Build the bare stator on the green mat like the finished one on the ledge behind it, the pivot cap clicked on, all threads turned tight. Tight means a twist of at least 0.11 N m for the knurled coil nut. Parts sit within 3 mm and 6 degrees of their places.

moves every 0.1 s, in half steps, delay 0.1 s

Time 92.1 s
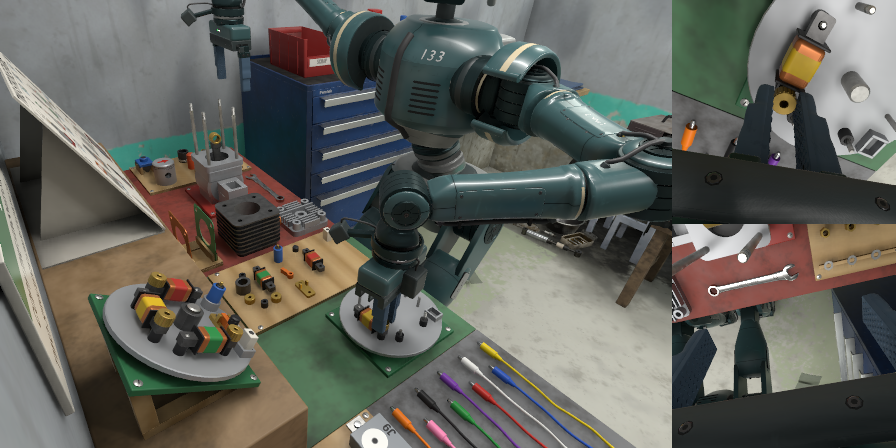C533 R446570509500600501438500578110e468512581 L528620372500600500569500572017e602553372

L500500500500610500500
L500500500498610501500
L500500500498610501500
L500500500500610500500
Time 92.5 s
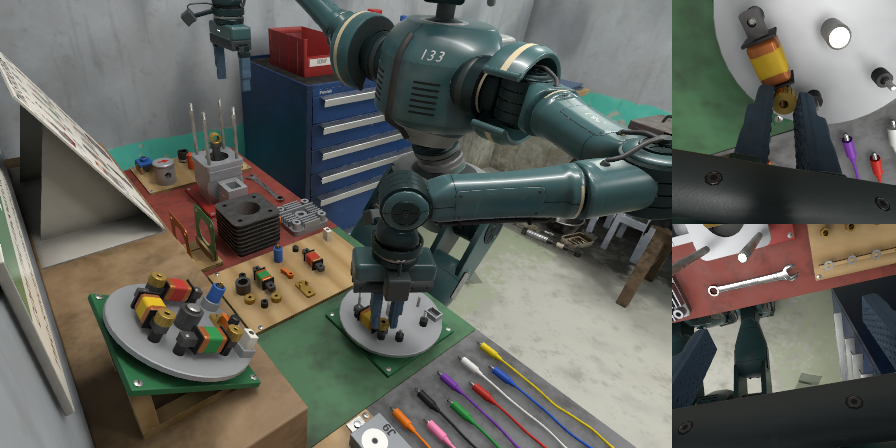C533 R446570509500600501438500578110e468512581 L528620372500600500600500497017e602552372

L500498500500610500500e499494498
L500498500500610500500
L500498500500612500500
L500498500500612500500
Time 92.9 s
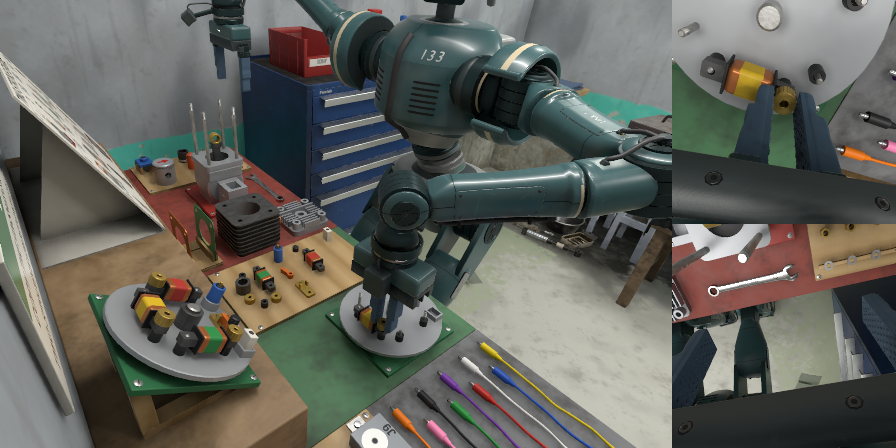C533 R446570509500600501438500578110e468512581 L528620372500600500557500418017e602552372

L500498500500610500500
L500498500501610502500e502494499
L500498500501610502500
L500498500498610501500
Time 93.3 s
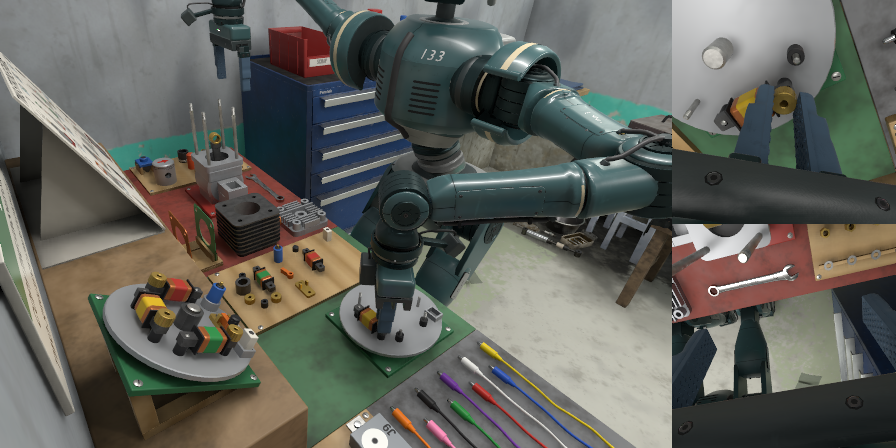C533 R446570509500600501438500578110e468512581 L528620372500600500477500403017e602551372

L500498500498610501500
L500498500500610500500
L500498500500610500500e499494498
L500498500500610500500
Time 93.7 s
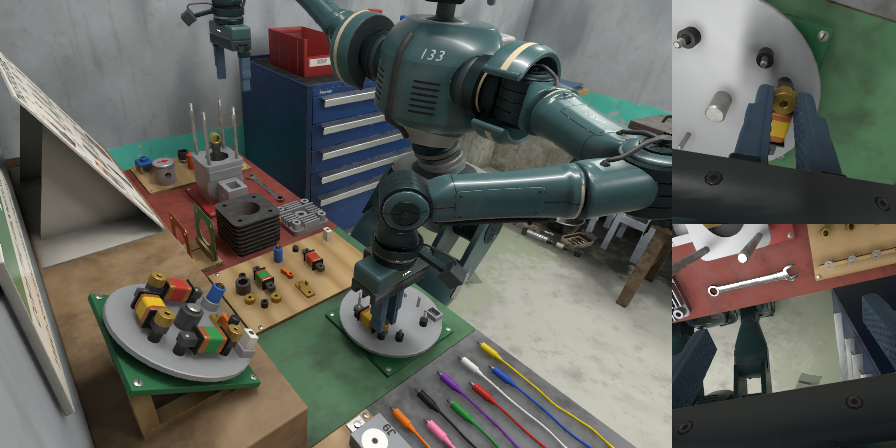C533 R446570509500600501438500578110e468512581 L528620372500600500418500443017e602552372

L500498500500612500500
L500498500500612500500
L500498500498610501500
Re502500499 L500498500498610501500e500494500
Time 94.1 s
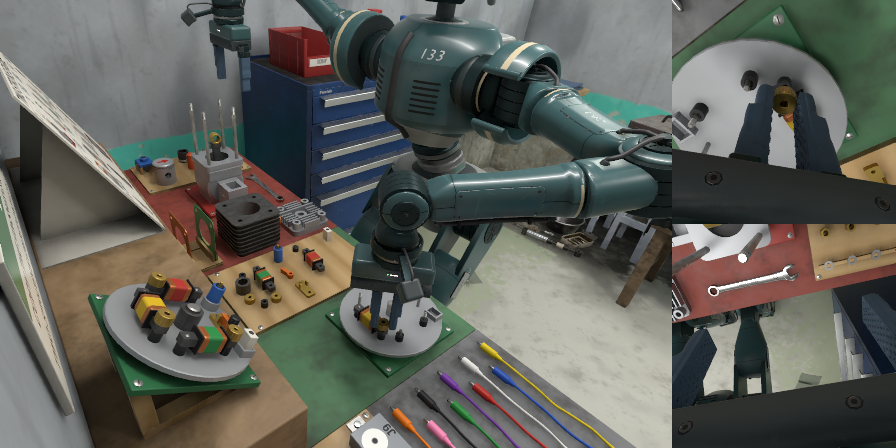C533 R446570509500600501438500578110e468512581 L528620372500600500403500523017e602552372

L500498500500610500500
L500498500500610500500
L500498500500608500500
L500498500500598500500
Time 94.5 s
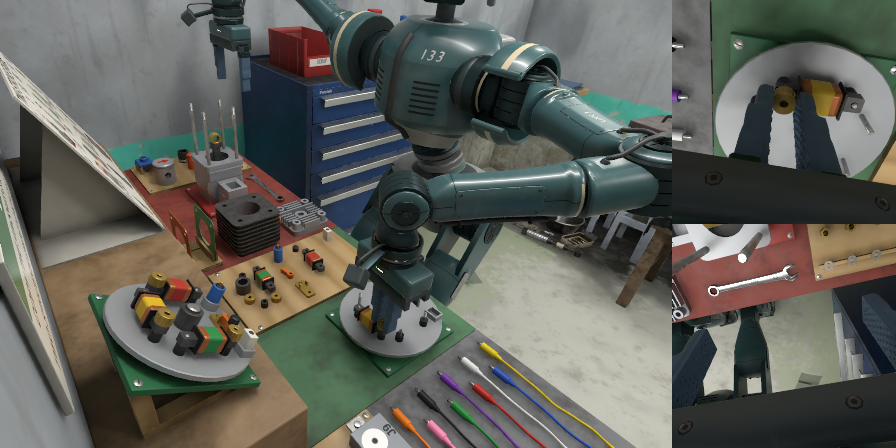C533 R446570509500600501438500578110e468512580 L528620372500600500452500587017e602551372

L500498500500562500500
hold
hold
L500498500500500500500
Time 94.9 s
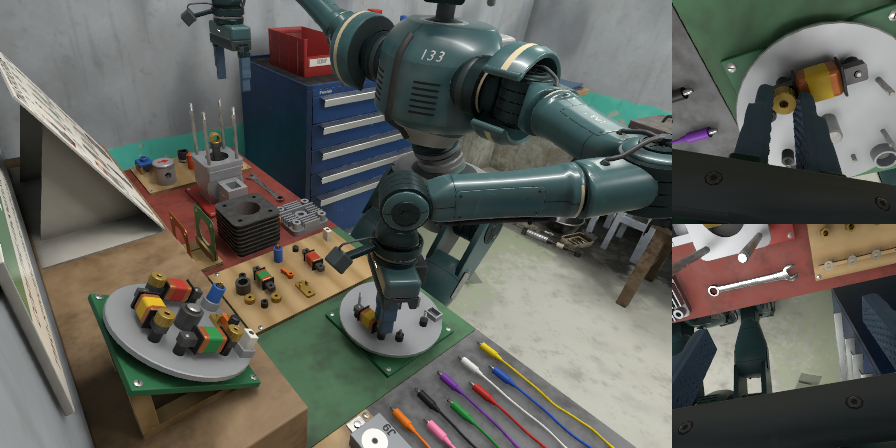C533 R446570509500600501438500578110e468512580 L528620372500600500487500599017e602552372

L500498500500500500510
L500498500500494500507
L500498500500482500500e499494498
Re496506501 L500500500500446500500
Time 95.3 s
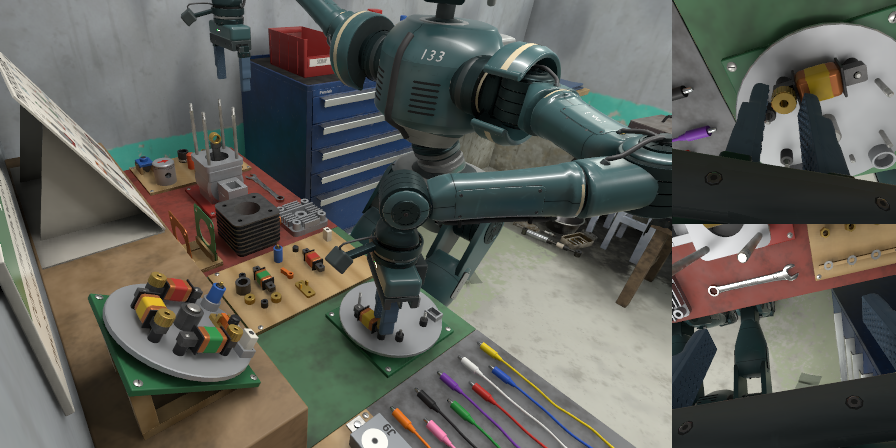C533 R446570509500600501438500578110e468512580 L528620372500600500483500599024e602552372

L500502500500410500500
L500502500500394500500
L500500500500390500500e499496498
L500500500502388499500
